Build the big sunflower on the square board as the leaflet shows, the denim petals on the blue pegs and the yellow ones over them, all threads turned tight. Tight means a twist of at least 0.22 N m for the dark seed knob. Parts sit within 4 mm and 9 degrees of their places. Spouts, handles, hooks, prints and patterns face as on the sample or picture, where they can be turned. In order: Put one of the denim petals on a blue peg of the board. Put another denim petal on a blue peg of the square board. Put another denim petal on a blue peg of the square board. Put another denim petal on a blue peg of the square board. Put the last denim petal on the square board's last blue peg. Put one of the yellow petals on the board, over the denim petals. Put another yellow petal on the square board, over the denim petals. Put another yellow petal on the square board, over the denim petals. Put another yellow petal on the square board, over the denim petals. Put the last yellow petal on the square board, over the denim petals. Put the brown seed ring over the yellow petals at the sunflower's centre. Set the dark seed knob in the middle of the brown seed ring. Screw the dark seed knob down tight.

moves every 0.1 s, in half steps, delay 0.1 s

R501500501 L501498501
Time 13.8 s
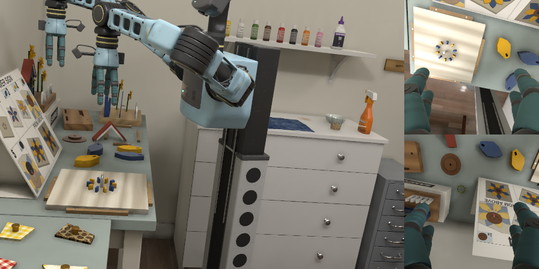C515 R384553623500600500534500406112t519434631i519566631m481566631r481434631e433512681 L438565560500600500466500594112t519566631i519434631m481434631r481566631e498524515

hold
hold
R504498501
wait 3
L503500500
hold
Lt500499500i500501500m500501500r500499500
L500504508500506500500t500488500i500512500m500512500r500488500
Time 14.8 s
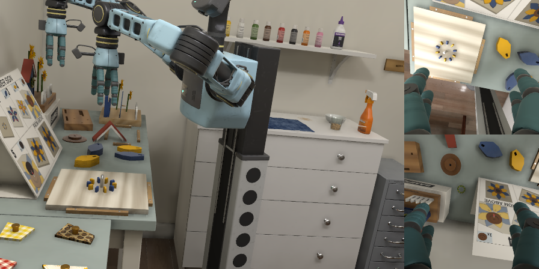C515 R385553623500600500534500406112t519434631i519566631m481566631r481434631e433512681 L438565560500600500466500594112t519566631i519434631m481434631r481566631e498524514

L499510518500516500500
L493524538500536500500t500489500i500511500m500511500r500489500
L489538557500556500500t500489500i500511500m500511500r500489500
L483552575500574500500t500489498i500511500m500511500r500489500
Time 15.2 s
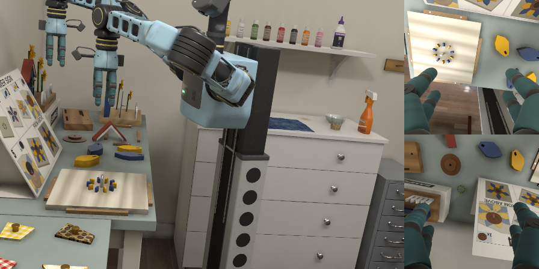C515 R385553623500600500534500406112t519434631i519566631m481566631r481434631e433512681 L437569564501600500482500598089t519552631i519447631m481447631r481553631e495525516

L480562587500586500500t500489494i500511496m500511496r500489496
L477566595501594501500t500487486i500511490m500511490r500489490
L479568599501598501500t500486484i500514484m500514484r500486484e433526552
L479568599501598501500t500492496i500510497m500510497r500490497e434528556
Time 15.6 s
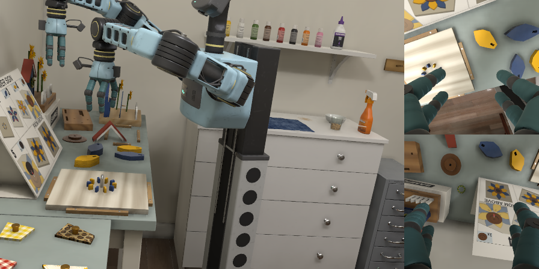C515 R385553623500600500534500406112t519434631i519566631m481566631r481434631e433512681 L434578577501600499525500597062t519538623i519459626m481459626r481541626e487527521

L479570599501598501500t500491498i500519494m500519494r500481494e436532560
L477570598501600501500t500498497i500504494m500504494r500496494e439538563
L477572598501600501500i500500494m500500494r500500494e440540570
L477576598501600501500t500501496i500496495m500496495r500504495e446544573
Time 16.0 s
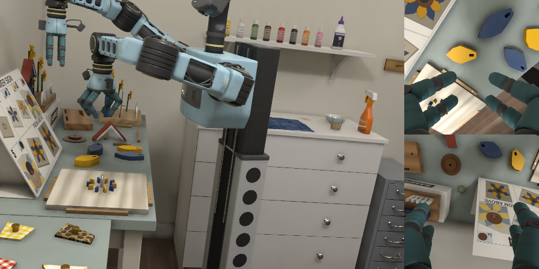C515 R385553623500600500534500406112t519434631i519566631m481566631r481434631e433512681 L429591595501600499577500564041t519529615i519472617m481472617r481528617e474534533

L477582598501598501500t500495497i500504497m500504497r500495497e450548577
L480590595503594503500t500488494i500517492m500517492r500483492e456552577
L481596588503588503500t500501500i500500498m500500498r500500498
L485588569503570503500
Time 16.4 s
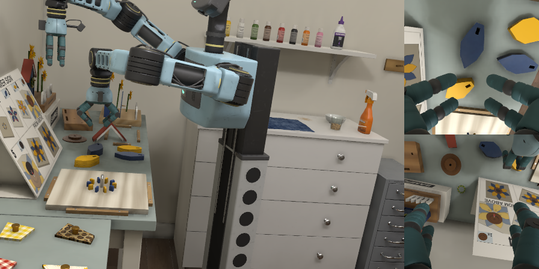C515 R385553623500600500534500406112t519434631i519566631m481566631r481434631e433512681 L425605610501600500599499515026t519522611i519479612m481479612r481520612e466542546

L491576547501548501500
L496552524501526501500
L499528510501512501500
hold
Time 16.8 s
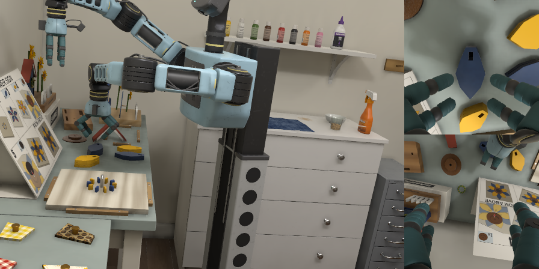C515 R385553623500600500534500406112t519434631i519566631m481566631r481434631e433512681 L424615617501600500600499493042t519529614i519471613m481471613r481529613e464547552

hold
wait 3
L504498499
hold
hold
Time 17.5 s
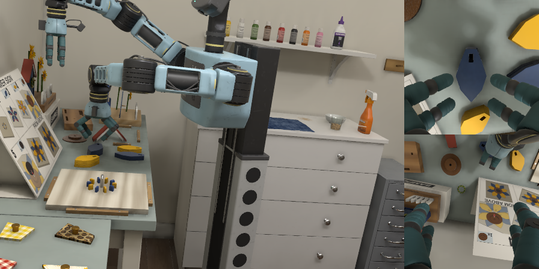C515 R385553623500600500534500406112t519434631i519566631m481566631r481434631e433512681 L424615617500600500600500493042t519530614i519471613m481471613r481529613e464547552

L503498497
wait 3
L503502500
L501516501
L501532501
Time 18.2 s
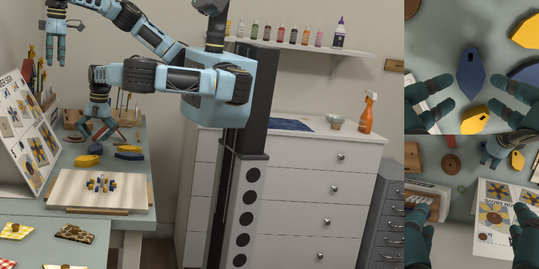C515 R385553623500600500534500406112t519434631i519566631m481566631r481434631e433512681 L424616617500600500600500493042t519530614i519471613m481471613r481529613e464547552

L500544500
L501546499499500501500
L501536499
L503524500t500495496i500504496m500504496r500496496
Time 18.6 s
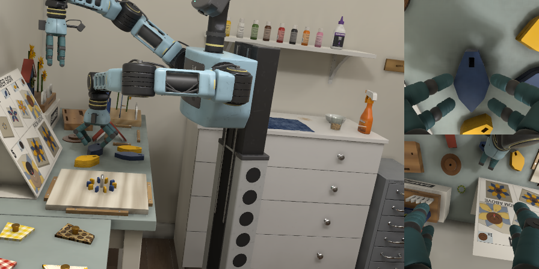C515 R385553623500600500534500406112t519434631i519566631m481566631r481434631e433512681 L424623617500600500600500493042t519530614i519471613m481471613r481529613e463551553

Lt500491496i500509496m500509496r500491496
L501506499t500491496
Lt500500499i500501500m500501500r500499500
Lt500499498i500503498m500503498r500498498
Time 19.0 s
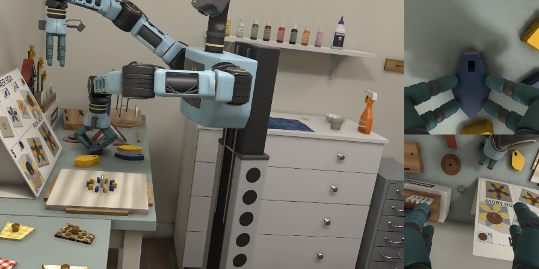C515 R385553623500600500534500406112t519434631i519566631m481566631r481434631e433512681 L424624617500600500600500493031t519524610i519476610m481476610r481523610e463552554

Lt500497497i500506496m500505496r500495496
Lm500506496r500494496
Lt500494497i500508496m500508496r500492496
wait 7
L504486499500498500500
L504468496
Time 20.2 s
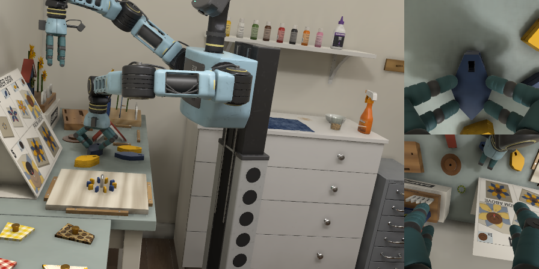C515 R385553623500600500534500406112t519434631i519566631m481566631r481434631e433512681 L424625617500600500600500493031t519524609i519476609m481477609r481523609e463552554

L512444476500490500500
L525430446500480500500
L539432412500468500500
L550444386500458500500
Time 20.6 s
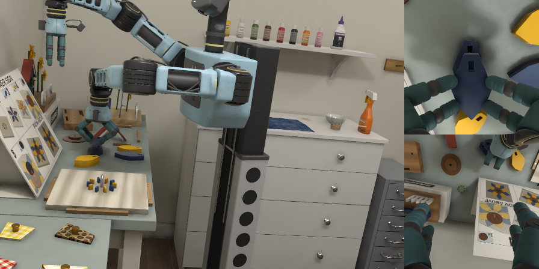C515 R385553623500600500534500406112t519434631i519566631m481566631r481434631e433512682 L426615610499600500600501502031t519523609i519476610m481476609r481523609e466546545

L556462371500452500500
L559476365500450497500
L561486364500450497500
L561492364500450497500
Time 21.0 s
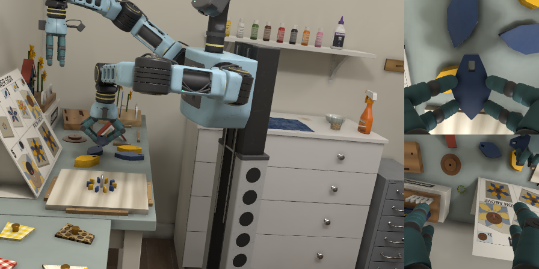C515 R385553623500600500534500406112t519434631i519566631m481566631r481434631e433512682 L435610589499600500596501529031t519523609i519476610m481476609r481523609e477543526

L561496364499448499500
L561500364499448499500
L561500364499448499500
L561502364499448499500
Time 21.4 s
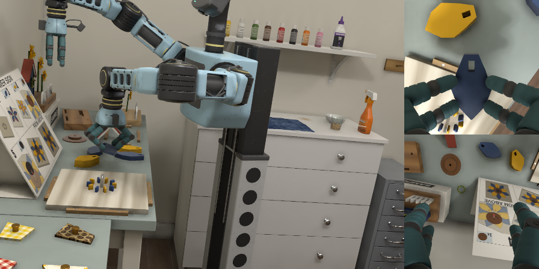C515 R385553623500600500534500406112t519434631i519566631m481566631r481434631e433512681 L444609567499600501584501555031t519523609i519476610m481476609r481523609e496543510

L561502364499448499500
L561504364499448499500
L561508366500450497500
L558512369500452497500
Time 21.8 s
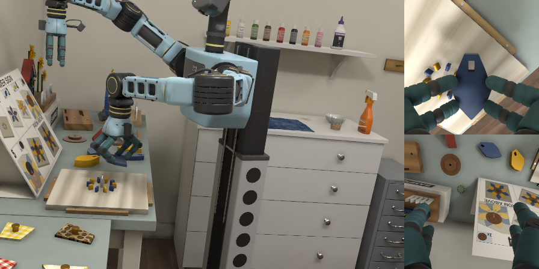C515 R385553623500600500534500406112t519434631i519566631m481566631r481434631e433512681 L454610545499600501565500576031t519523609i519476610m481476609r481523609e517546502

L548518391497458497500
L537524416497468497500
L523520450497480497500
L512514476
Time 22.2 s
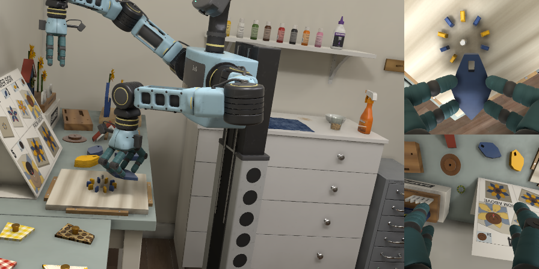C515 R385553623500600500534500406112t519434631i519566631m481566631r481434631e433512681 L460613530500600501549499587031t519523609i519476610m481476609r481523609e529548501

hold
hold
L501498501499500501500
hold
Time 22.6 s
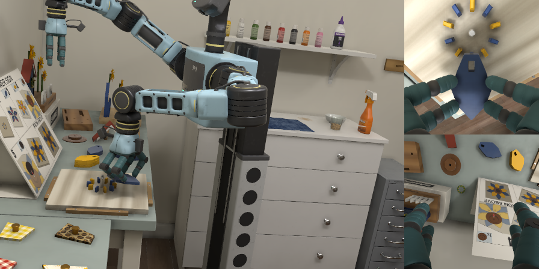C515 R385553623500600500534500406112t519434631i519566631m481566631r481434631e433512681 L461614528500600500547500588031t519523609i519476610m481476609r481523609e531549501

hold
L501500501
L500506503
L500512503500502500500
L499522504
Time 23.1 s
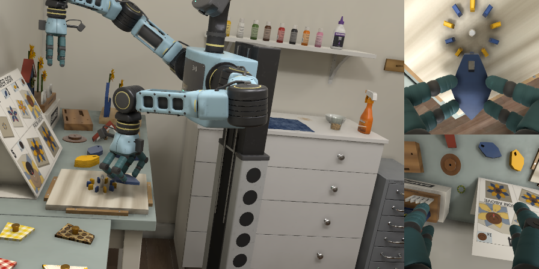C515 R385553623500600500534500406112t519434631i519566631m481566631r481434631e433512681 L461614528500600500547500588031t519523609i519476610m481476609r481523609e532549501

L500526503
L500526503
L501520501
hold
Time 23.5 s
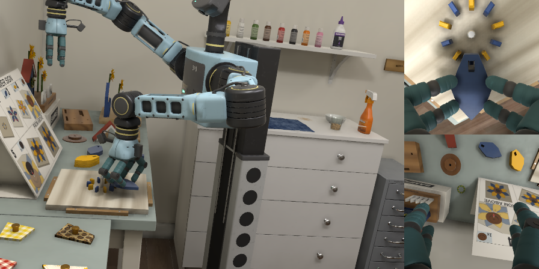C515 R385553623500600500534500406112t519434631i519566631m481566631r481434631e433512681 L460619528500600500548500588031t519523609i519476610m481476609r481523609e530550501

hold
hold
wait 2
L500500503500502500500
L500502503
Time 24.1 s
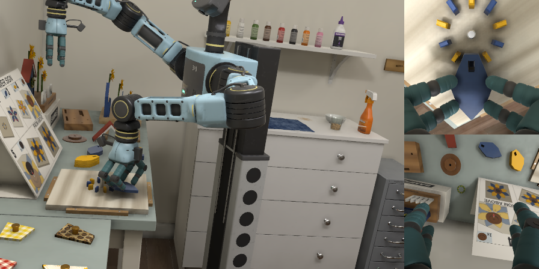C515 R385553623500600500534500406112t519434631i519566631m481566631r481434631e433512681 L460620528500600500548500588031t519523609i519476610m481476609r481523609e530550501

L500504503
L501508501
L501514501
L501518501
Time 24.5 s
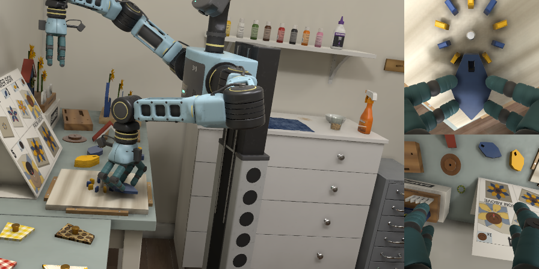C515 R385553623500600500534500406112t519434631i519566631m481566631r481434631e433512681 L460621528500600500549500587031t519523609i519476610m481476609r481523609e530550501

L501520501
L501518501
hold
hold
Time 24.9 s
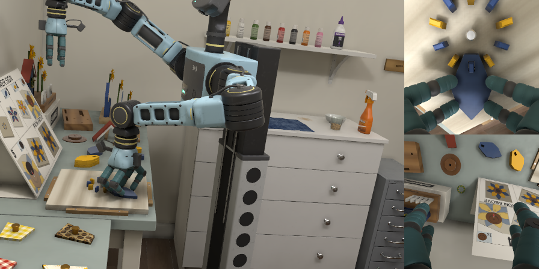C515 R385553623500600500534500406112t519434631i519566631m481566631r481434631e433512681 L460625528500600500549500587031t519523609i519476610m481476609r481523609e529551501

hold
Lt500495498i500508496m500507496
Lt500498499i500504498m500503498r500497498
Lt500501500i500499500m500499500r500501500
Lt500502501i500498501m500498501r500502501
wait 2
Lt500501501i500498501m500498501r500502501
L501486504t500504504i500495504m500495504r500505504
L500466506500502500500i500496503
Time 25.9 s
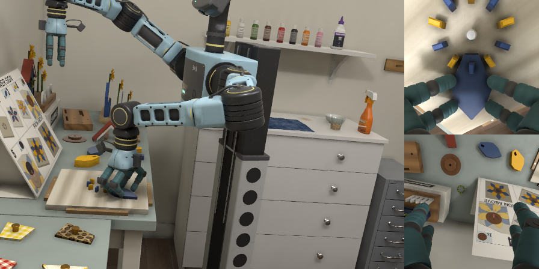C515 R385553623500600500534500406112t519434631i519566631m481566631r481434631e433512681 L460625528500600500549500587035t519526610i519474611m481474610r481525610e529551501

L490442527500510500500
L478428557500522500500
L464430594500534500500
L452446618500542500500
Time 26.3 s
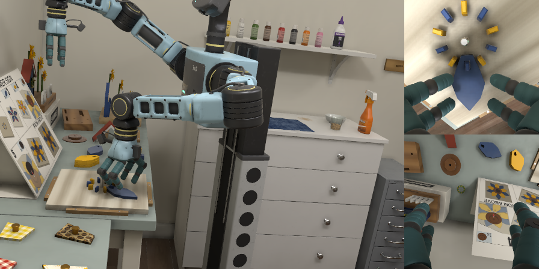C515 R385553623500600500534500406112t519434631i519566631m481566631r481434631e433512681 L458616533500600500555500584042t519529614i519471613m481470614r481529614e525549501

L448464634500548500500
L445478639500550500500
L445486642503552500500
L444492644503552500500
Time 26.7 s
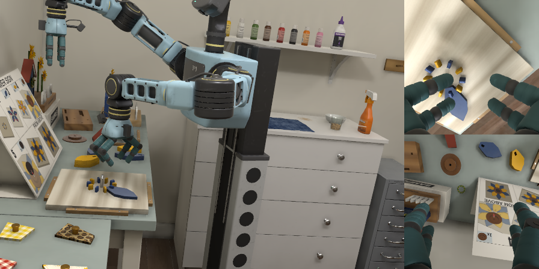C515 R385553623500600500534500406112t519434631i519566631m481566631r481434631e433512681 L449610554500600499575500567042t519529614i519471613m481470614r481529614e504547506

L444496644501552501500
L444500644501552501500
L444502644501552501500
L444504644501552501500
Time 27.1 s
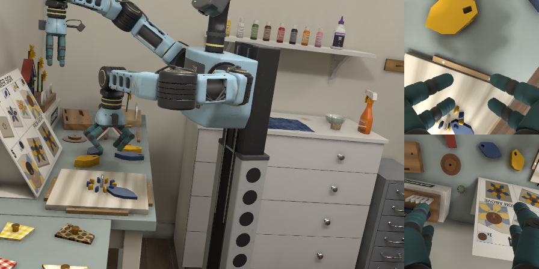C515 R385553623500600500534500406112t519434631i519566631m481566631r481434631e433512681 L440609577501600499591500542042t519529614i519471613m481470614r481529614e484547519

L445508642501552501500
L445516642501550501500
L446528635503548503500
L449542626503546503500
